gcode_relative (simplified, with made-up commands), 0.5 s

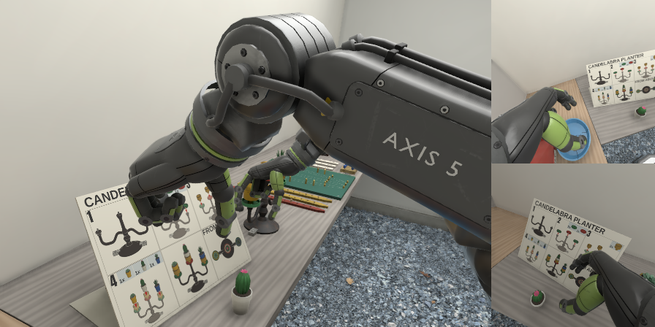R 448 -36 203, 7 40 -91, 99 -17 1, 62, tips 15 8 125, 24 85 126, 7 85 125, -10 40 66, -22 39 60. L 437 368 360, -4 -38 -93, -100 9 0, 62, tips 15 -8 124, 24 -86 126, 6 -85 126, -10 -40 66, -22 -39 60. Base. Camera 292 723 545, 23 -93 -29, -96 -27 9

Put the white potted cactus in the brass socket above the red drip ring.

T1 G91 G1 X-7.8 Y42.5 Z-69.5 A0.6 B0.1 C12.5 S62.2
